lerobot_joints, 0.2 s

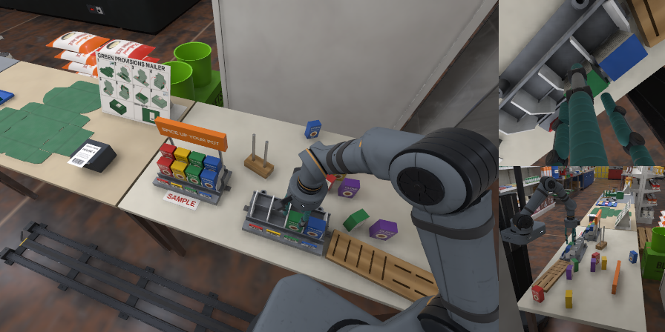R joints 36 -101 36 107 -11 43 41, 346 235 118, 0 0 -100, 21 -98 0, 57. Torso joints 791. Base. Camera 2 207 815, 50 31 -81, 52 -85 0
{"j1.pos": 36.4, "j2.pos": -100.6, "j3.pos": 36.2, "j4.pos": 107.1, "j5.pos": -11.4, "j6.pos": 42.7, "j7.pos": 41.5, "grip.pos": 44, "t1.pos": 790.7, "forward.pos": 0.0, "left.pos": 0.0, "turn_left.pos": 0.0}

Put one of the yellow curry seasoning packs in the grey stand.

{"j1.pos": 37.7, "j2.pos": -99.3, "j3.pos": 32.5, "j4.pos": 108.5, "j5.pos": -12.1, "j6.pos": 45.4, "j7.pos": 39.6, "grip.pos": 49, "t1.pos": 790.6, "forward.pos": 0.0, "left.pos": 0.0, "turn_left.pos": 0.0}
